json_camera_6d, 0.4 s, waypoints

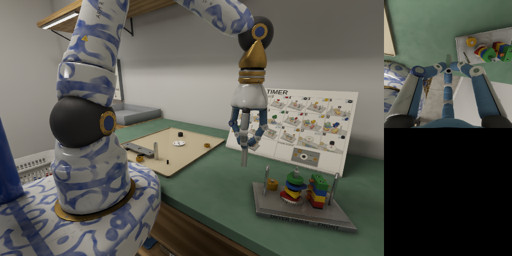R 140 35 462, 0 96 30, 58 24 -78, 11, tips 0 -12 146, 12 7 146, -12 8 146. Base. Camera 320, 0 -96 -29
{"arm": {"position": [0.140, 0.035, 0.462], "rotation": [0.813, -0.172, 0.556, 0.582, 0.240, -0.777], "gripper": 0.011, "thumb": [0.000, -0.012, 0.146], "index": [0.012, 0.007, 0.146], "middle": [-0.012, 0.008, 0.146]}, "base": [0.000, 0.000, 0.000]}

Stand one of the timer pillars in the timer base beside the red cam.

{"arm": {"position": [0.186, 0.013, 0.419], "rotation": [0.809, -0.167, 0.564, 0.588, 0.234, -0.774], "gripper": 0.000, "thumb": [0.000, -0.006, 0.143], "index": [0.004, 0.003, 0.142], "middle": [-0.004, 0.003, 0.142]}, "base": [0.000, 0.000, 0.000]}
